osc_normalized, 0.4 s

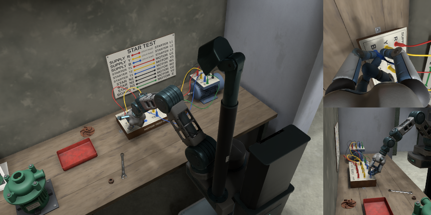R 588 273 853, 48 5 -88, 50 -83 23, 0, tips 0 -16 157, 24 0 161, 0 -24 98, 3 0 145. Base. Camera -532 624 2006, 67 -32 -67, -49 -87 -7

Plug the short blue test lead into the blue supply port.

[-0.002, 0.014, -0.005, -0.001, -0.001, -0.211, 1.00, 0.000, 0.000, 0.000, 0.000, 0.000, 0.000, 0.000, 0.000, 0.000, 0.000, 0.000, 0.000, 0.000, 0.000, 0.000]
